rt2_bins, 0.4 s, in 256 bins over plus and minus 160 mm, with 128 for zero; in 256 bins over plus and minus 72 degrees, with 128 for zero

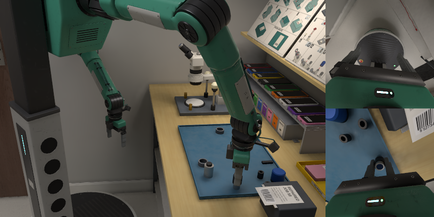R 240 -683 847, -1 0 -100, -83 -55 1, 28. L 269 46 652, 0 0 -100, 0 -100 0, 110. Base. Camera -518 -1132 1494, 62 66 -43, 73 -68 2

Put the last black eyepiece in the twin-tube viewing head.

0 137 137 157 127 127 128 212 128 128 128 128 128 128 0 128 128 128
